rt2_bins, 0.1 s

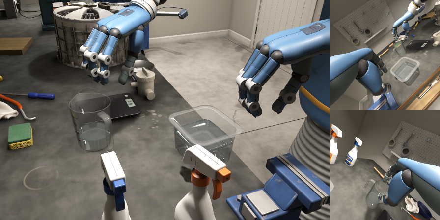R 925 -148 206, 33 19 -93, 80 46 38, 58, tips 27 33 198, 37 117 200, 7 117 200, -22 118 194. L 638 178 235, 20 -5 -98, -94 26 -21, 50, tips 27 -37 198, 37 -113 199, 7 -113 200, -22 -114 193. Camera 1091 670 582, -32 -80 -51, -93 37 1

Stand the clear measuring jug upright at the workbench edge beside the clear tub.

0 128 128 128 128 128 128 158 128 128 128 128 128 128 128 128 128 128 128 128 128 128 128 128 128 128 171 128 128 128 128 128 128 128 128 128 128 128 128
